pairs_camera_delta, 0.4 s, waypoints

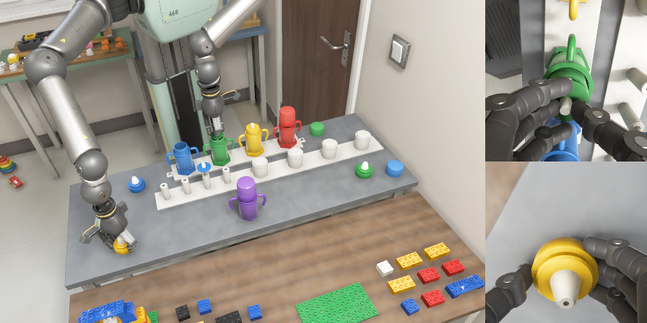R -360 244 1119, 7 73 68, -84 -32 43, 51, tips 0 -36 144, 23 23 145, 0 33 146, -23 25 146. L -91 -107 1278, 6 72 70, 29 65 -70, 8, tips 0 13 144, 23 -4 145, 0 -13 147, -23 0 144. Base. Camera 933, -7 -73 -68

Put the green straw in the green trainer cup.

R: position x=+0 y=+0 z=+0 grip=-15 thumb thumb_x=+0 thumb_y=+46 thumb_z=-21 index index_x=+0 index_y=-23 index_z=-8 middle middle_x=+0 middle_y=-35 middle_z=-11 ring ring_x=+0 ring_y=-26 ring_z=-9 | L: position x=+1 y=+7 z=+6 rotation rx=-0.1 ry=+0.1 rz=+0.0 grip=-8 thumb thumb_x=+0 thumb_y=-4 thumb_z=-1 index index_x=+0 index_y=-1 index_z=+1 middle middle_x=+0 middle_y=+7 middle_z=-2 ring ring_x=+0 ring_y=-1 ring_z=+0 | base forward=+0 left=+0 turn_left=+0.0
